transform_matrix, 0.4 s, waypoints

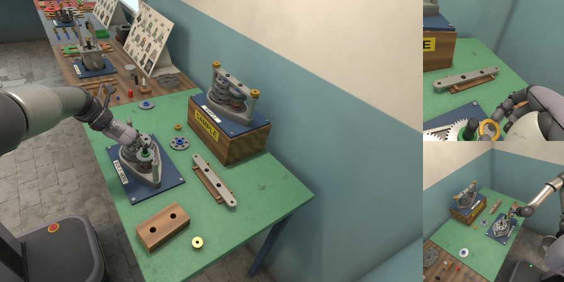R 440 -162 142, 39 22 -90, 43 -90 -3, 11, tips 14 22 91, 15 55 91, 5 37 55, -9 36 49. Base. Camera 301 -685 636, 46 59 -67, 84 -54 10
matrix: 0.815 0.430 0.390 0.440 0.373 -0.902 0.216 -0.162 0.444 -0.031 -0.895 0.142; gripper: 0.011; thumb: 0.014 0.022 0.091; index: 0.015 0.055 0.091; middle: 0.005 0.037 0.055; ring: -0.009 0.036 0.049
base: 0.000 0.000 0.000

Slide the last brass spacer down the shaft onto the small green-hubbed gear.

gripper: 0.009; thumb: 0.014 0.023 0.090; index: 0.015 0.052 0.090; middle: 0.005 0.037 0.056; ring: -0.009 0.035 0.050
